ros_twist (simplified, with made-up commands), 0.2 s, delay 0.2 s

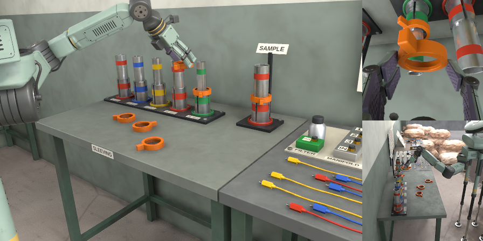R 835 8 217, 64 -11 -76, 17 98 0, 69. Base. Camera -59 -757 412, 71 62 -34, 65 -76 -5

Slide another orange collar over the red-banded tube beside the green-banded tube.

twist: {linear: {x: 0.126, y: 0.154, z: 0.013}, angular: {x: -0.02, y: 0.03, z: 0.65}}
gripper: {position: 0.054}
cmd_vel: {linear: {x: 0.000, y: 0.000}, angular: {z: 0.00}}
